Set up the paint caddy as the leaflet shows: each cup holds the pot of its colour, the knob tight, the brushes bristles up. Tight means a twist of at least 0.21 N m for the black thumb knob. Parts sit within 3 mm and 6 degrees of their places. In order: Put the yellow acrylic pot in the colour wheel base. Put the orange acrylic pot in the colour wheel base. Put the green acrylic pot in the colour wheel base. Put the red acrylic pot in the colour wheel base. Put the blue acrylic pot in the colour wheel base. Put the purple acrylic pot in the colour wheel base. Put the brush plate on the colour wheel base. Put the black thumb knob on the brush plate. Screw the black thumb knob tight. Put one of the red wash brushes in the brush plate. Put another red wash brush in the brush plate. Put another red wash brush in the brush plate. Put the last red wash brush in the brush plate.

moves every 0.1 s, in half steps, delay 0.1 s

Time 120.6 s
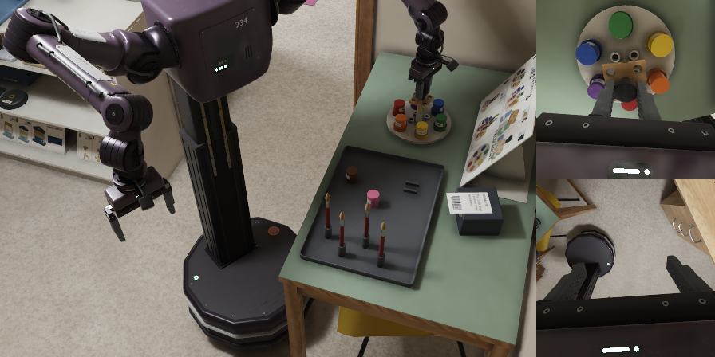C547 R419762463500600500418500443110e371676520 L603836643500600500421500438029e557717676

L498500504500606500500
L498500504500606500500
L498500504502606501500
L498500504502606501500
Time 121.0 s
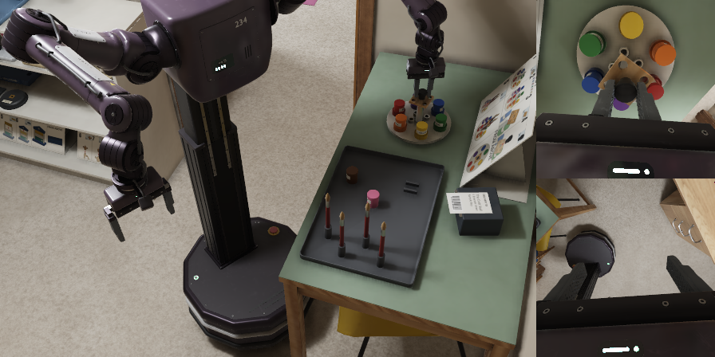C547 R418762463500600500418500443110e371676520 L603836643500600499401500515029e557717676

L498500504500606500500
L498500504500604500500
L498500504500604500500
L499500502500606500500
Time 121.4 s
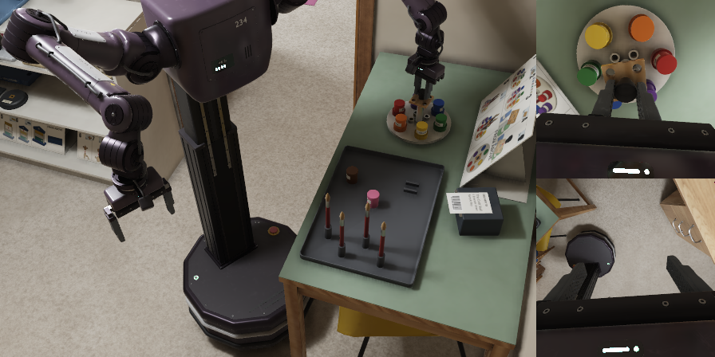C547 R419762463500600500418500443110e371676520 L603836643500600500442500582029e558716675

L499500502500606500500
L499500502500606500500e503508497
L499500502500606500500
L499500502500606500500
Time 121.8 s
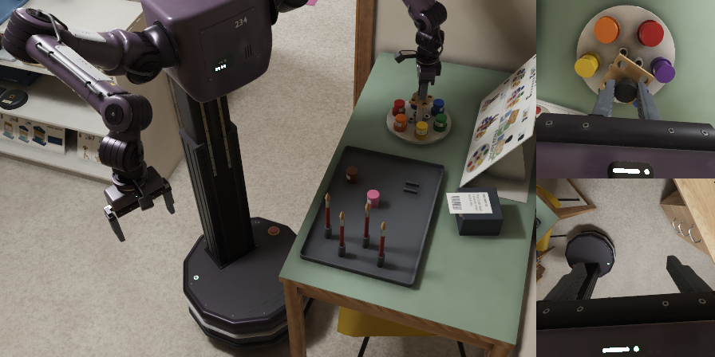C547 R419762463500600500418500443110e371676520 L603836643500600500519500598029e558715675

L499500502500606500500
L499500502500606500500
L499500502500606500500
L499500502500606500500
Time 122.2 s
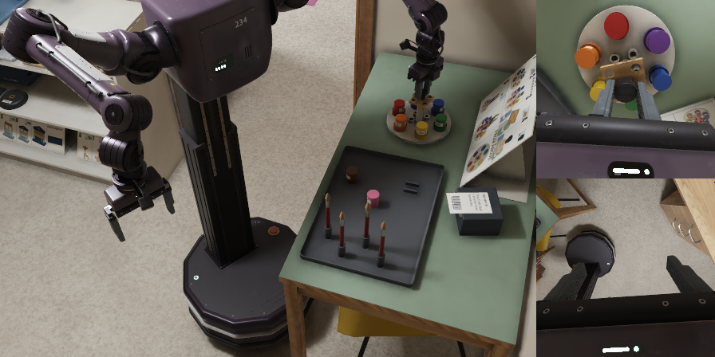C547 R419762463500600500418500443110e371676520 L603836643499600500579500562029e559715674

L499500502500606500500
L499500502500606500500
L497500501500598500500
L497500501500560500500
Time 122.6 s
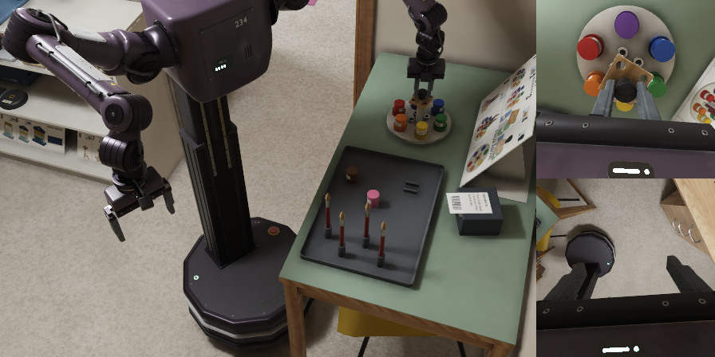C547 R419762463500600500418500443110e371676520 L603836643500600501597500475029e559713673

L497500501500520500500
hold
hold
L497500501500500500510
L497500501500500500509
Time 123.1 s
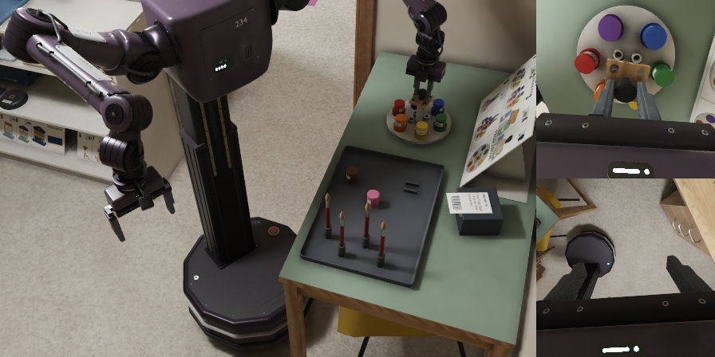C547 R419762463500600500418500443110e371676520 L603836643500600501587500450029e559713672

hold
hold
hold
hold
L499498502500476500500
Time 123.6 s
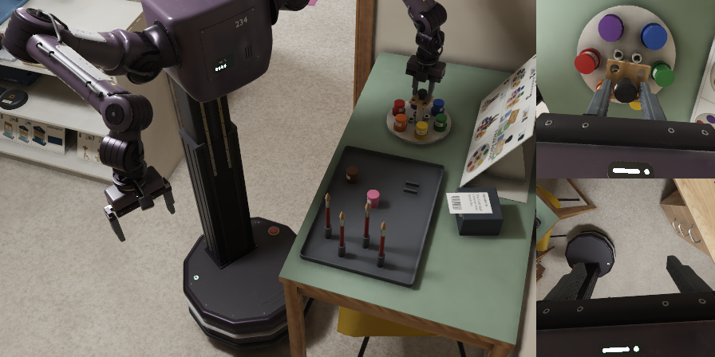C547 R419762463500600500418500443110e371676520 L603836643500600501587501450038e559713672

L497498501500434500500
L497498501500404500500e498512506
L497498501501394498500
L497498501501394498500
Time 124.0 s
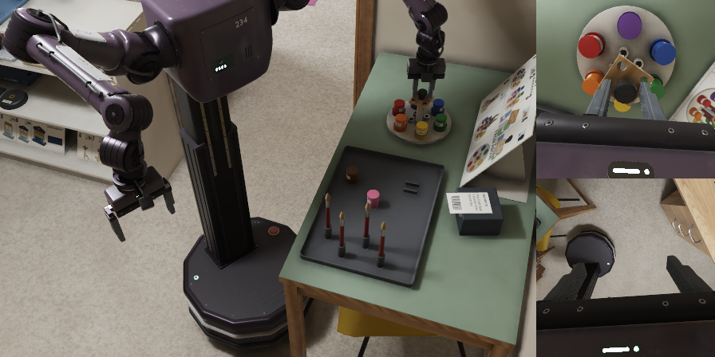C547 R419762463500600500418500443110e371676520 L604836643499600501600501502038e559714673

L497498501500394500500
L498498499498394499500
L498498499501396498500
L497498501500394500500
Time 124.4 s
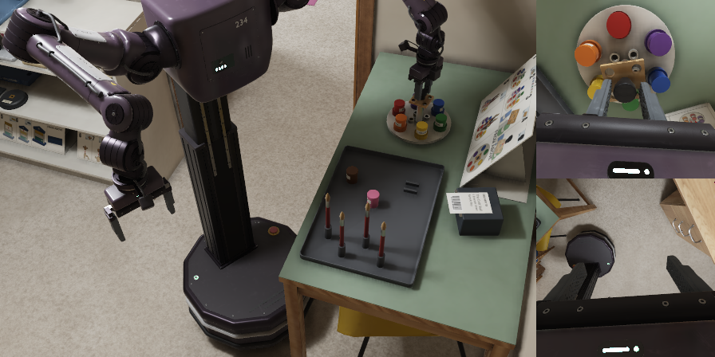C547 R419762463500600500418500443110e371676520 L604836643500600500568500574038e559715674

L497498501500394500500
L497498501500394500500
L497498501501394498500e498512504
L497498503501394498500
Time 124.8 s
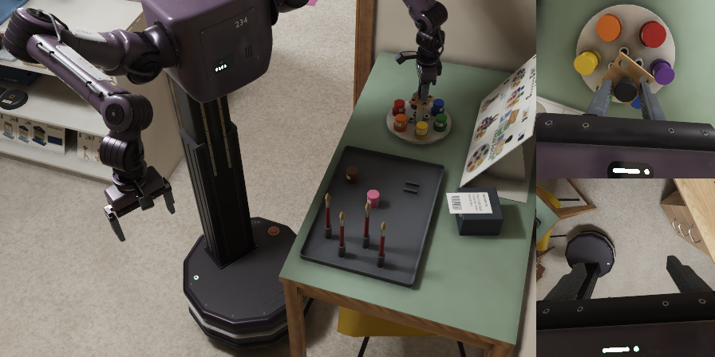C547 R419762463500600500418500443110e371676520 L604836643500600500493500600038e558715674

L498498499500396500500
L497498501500396500500
L497498501500394500500
L497498501500394500500
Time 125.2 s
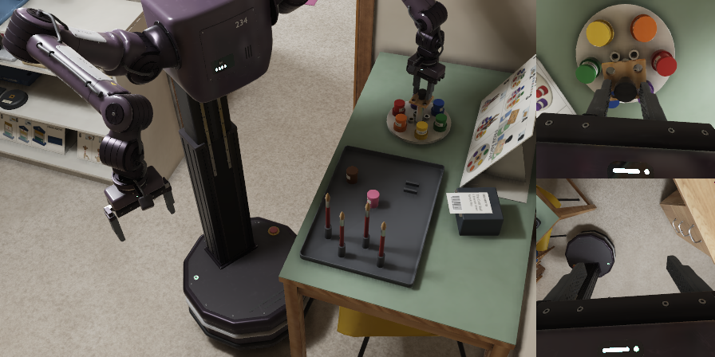C547 R419762463500600500418500443110e371676520 L603836643500600500423500564038e558716675

L497498501500394500500
L497498501500394500500
L497498501500394500500
L497498501500394500500
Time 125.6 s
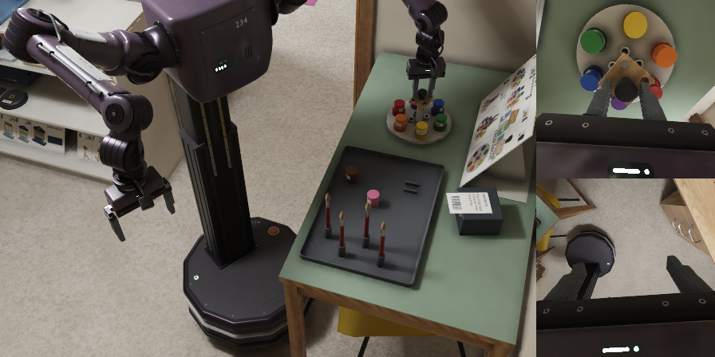C547 R419762463500600500418500443110e371676520 L604836643500600500401500488038e557717676

L497498501500394500500e498512504
L498498499500396500500
L498498499500396500500
L497500501500394500500
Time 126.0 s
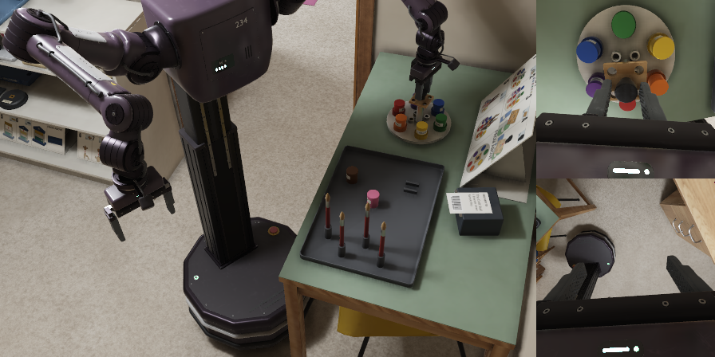C547 R419762463500600500418500443110e371677520 L604836643500600500440500420038e557718677

L497500501500394500500
L497498501500394500500
L497498501500394500500
L497498501500418500500
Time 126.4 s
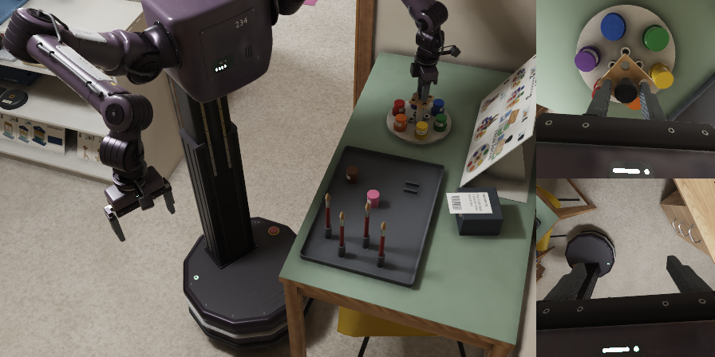C547 R419762463500600500418500443110e371677520 L604836643500600500517500401038e557719677

L497498501500462500500
hold
hold
L497498501500500500495
hold
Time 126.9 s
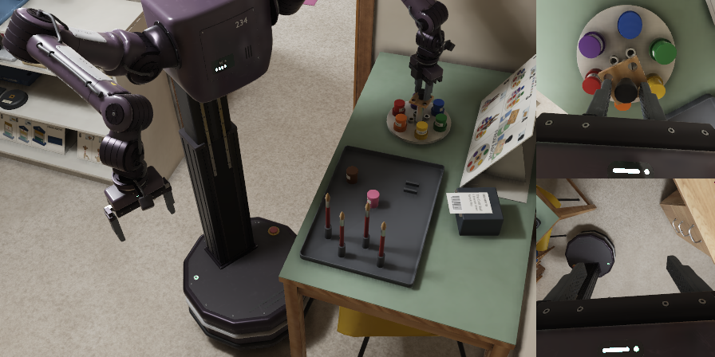C547 R419762463500600500418500443110e371677520 L603836643500600500543500410038e557719677

hold
hold
L497498501501502498495
hold
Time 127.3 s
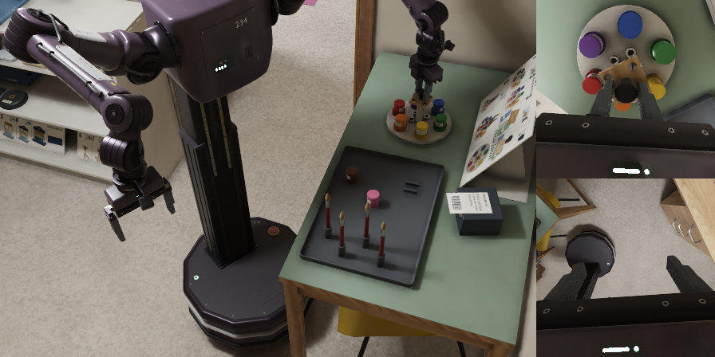C547 R419762463500600500418500443110e371677520 L604836643500600500543500410030e557719677

L497498501500500500495
hold
L497498501500524500495
L497498501500566500500
L497498501500596500500
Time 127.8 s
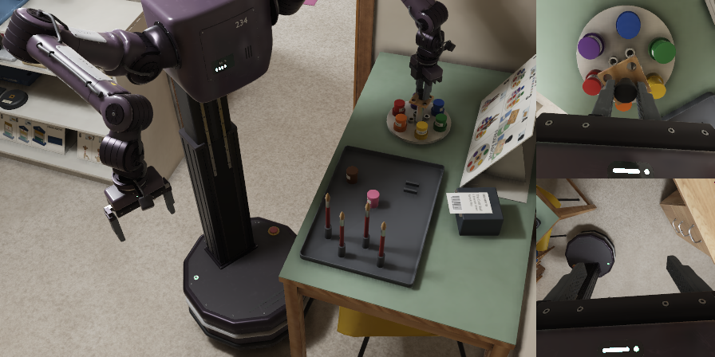C547 R419762463500600500418500443110e371677520 L604836643500600500536500407029e557719677

L497498501500606500500e503504497
L497498503500606500500
L497498503500606500500
L497498503500606500500
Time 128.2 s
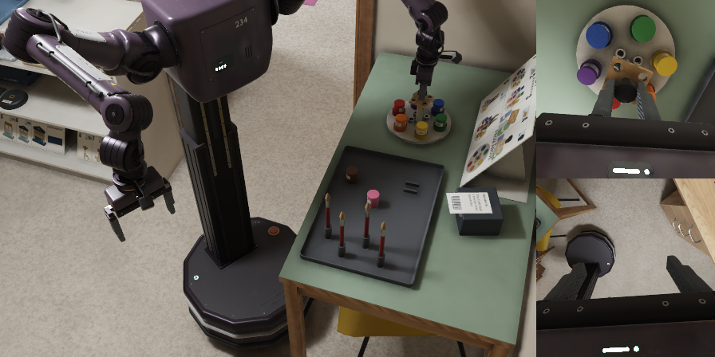C547 R419762463500600500418500443110e371676520 L604836643500600500461500408029e557719677

L497498503500604500500
L497498503500606500500
L498498504500606500500
L498498504500606500500
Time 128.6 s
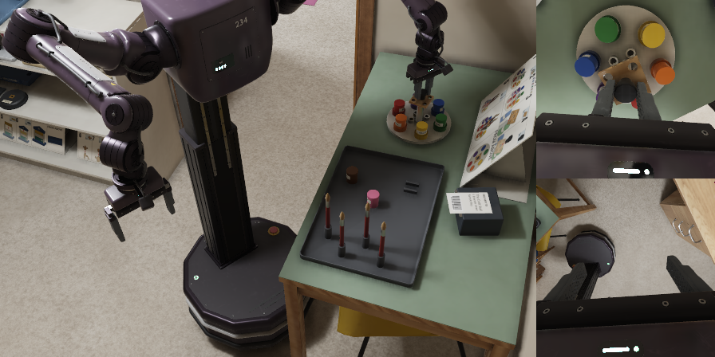C547 R419762463500600500418500443110e371676520 L603836643500600500406500465029e557717676

L498498504500606500500
L498498504502606501500e503508497
L498500504502606501500
L498500504500604500500
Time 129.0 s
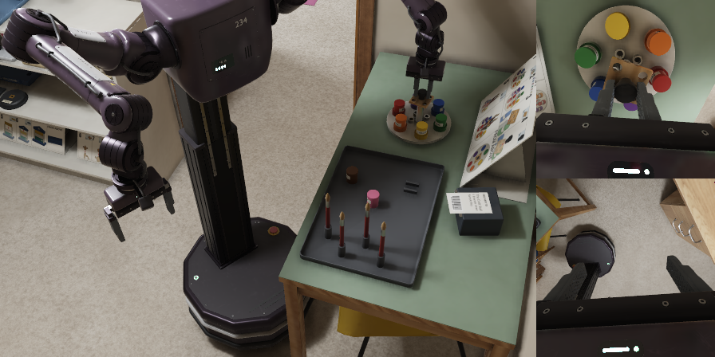C547 R419762463500600500418500443110e371676520 L603836643500600500410500544029e557717676

L498500504500604500500
L498500504500606500500
L498500504500606500500
L499500502500606500500
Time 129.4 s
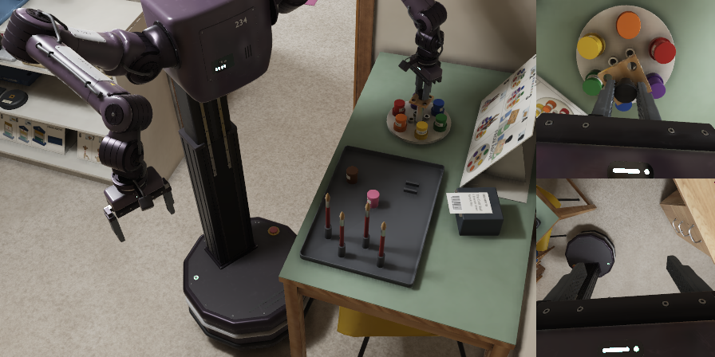C547 R419762463500600500418500443110e371676520 L603836643500600500469500595029e558716675

L499500502500606500500
L499500502500606500500
L499500502500606500500
L499500502500606500500
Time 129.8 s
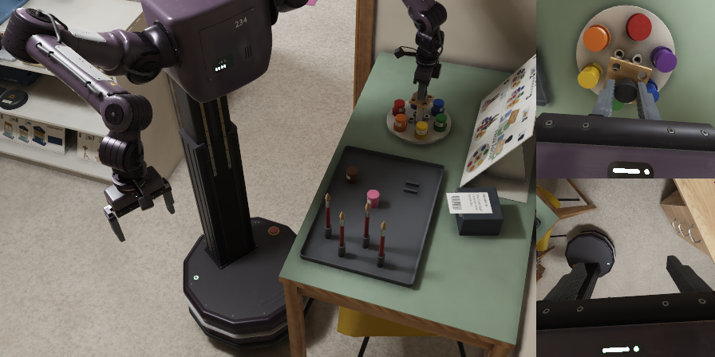C547 R419762463500600500418500443110e371676520 L603836643500600500548500588029e558715674

L499500502500606500500
L499500502500606500500
L499500502500606500500e500502500
L499500502500606500500
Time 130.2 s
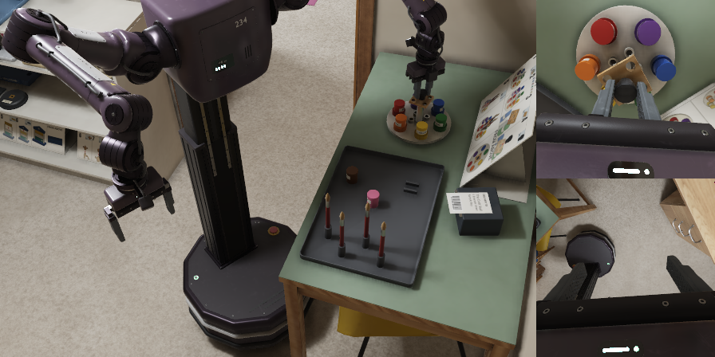C547 R419762463500600500418500443110e371676520 L603836643500600500594500535029e559714673

L497500501500606500500
L497500501500582500500
L497500501500538500500
hold
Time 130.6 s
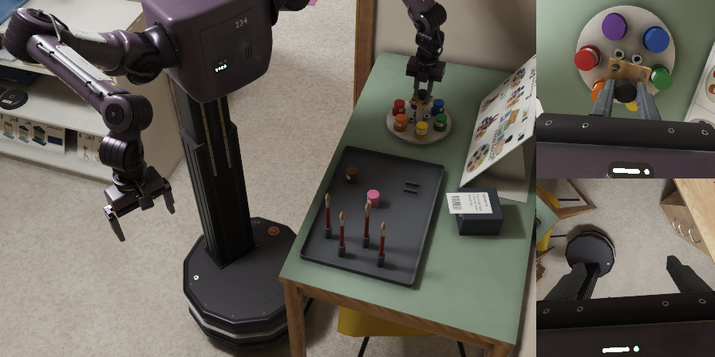C547 R419762463500600500418500443110e371677520 L604836643500600500589500454029e559713673

hold
L497500501500500500510
L497500501500500500509
hold
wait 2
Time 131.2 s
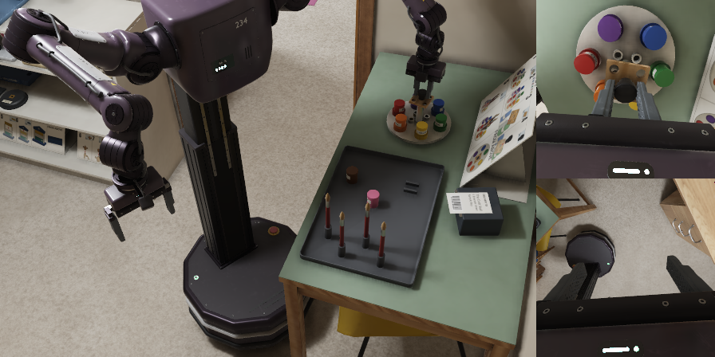C547 R419762463500600500418500443110e371677520 L604836643500600500587500450029e559713673

hold
L497498501500492500500
L497498501500456500500
L497498501500416500500
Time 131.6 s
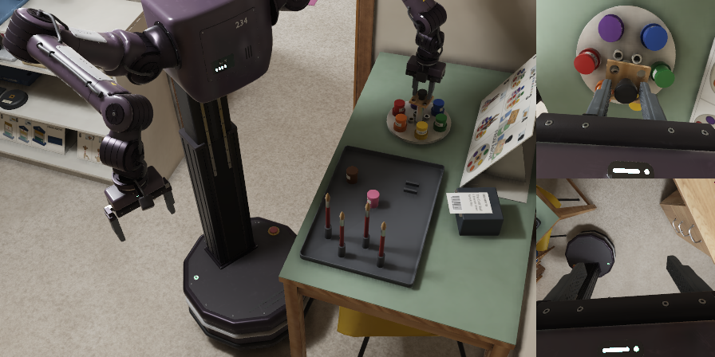C547 R419762463500600500418500443110e371677520 L603836643500600501587500451038e559714673

L498498499500398500500
L497498501500394500500
L497498501501394498500
L497498501501394498500
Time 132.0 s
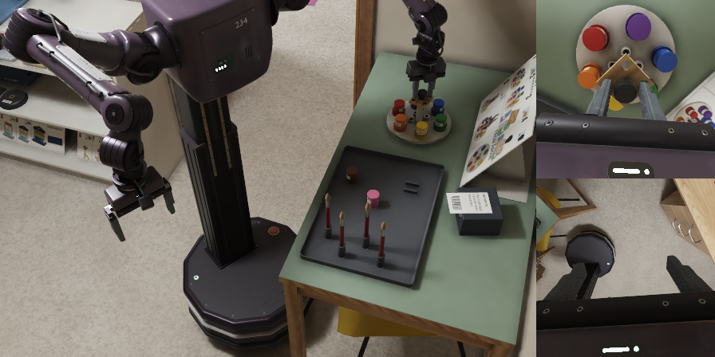C547 R419762463500600500418500443110e371677520 L604836643499600500598501522038e559714673

L497498501500394500500e498510506
L497498501500394500500
L498498499500394500500
L497498501500394500500
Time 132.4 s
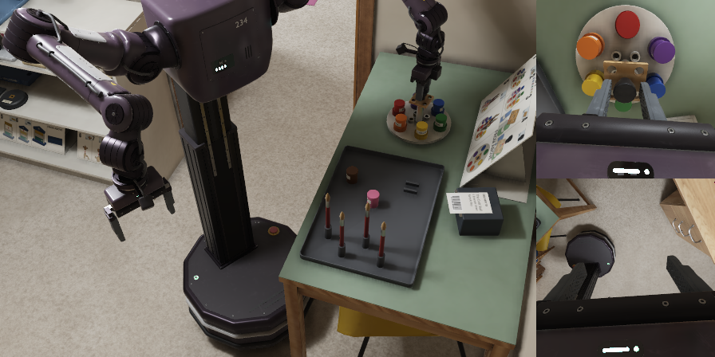C547 R419762463500600500418500443110e371676520 L604836643499600500551500586038e558716674

L497498501501396498500
L497498501501396498500
L497498501500394500500
L497498501500394500500
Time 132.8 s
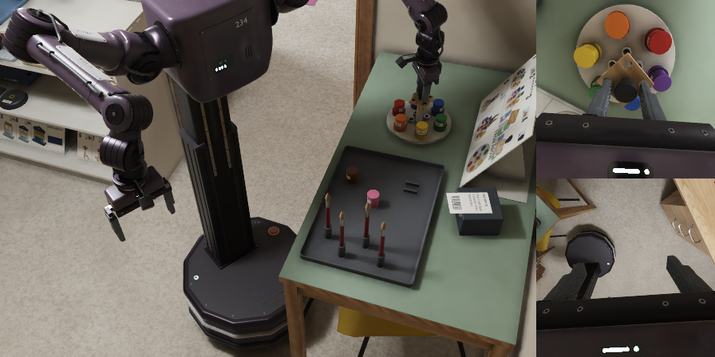C547 R419762463500600500418500443110e371676520 L603836643500600500474500596038e558716675

L498498499500394500500
L497498501500394500500e498512504
L497498501501394498500
L497498501501394498500
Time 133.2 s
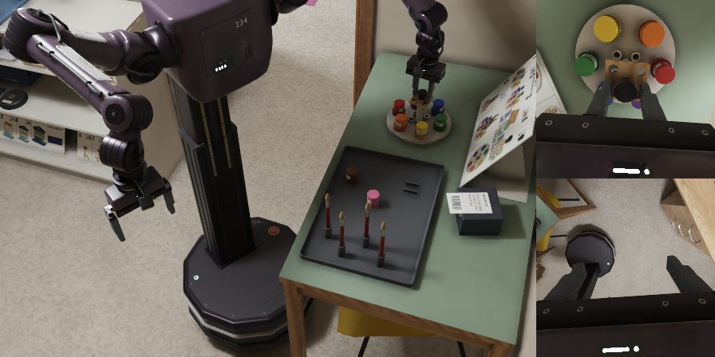C547 R419762463500600500418500443110e371676520 L603836643500600500417500556038e558717676

L497498503500394500500
L499498502500394500500
L497498501500396500500
L498498499500396500500
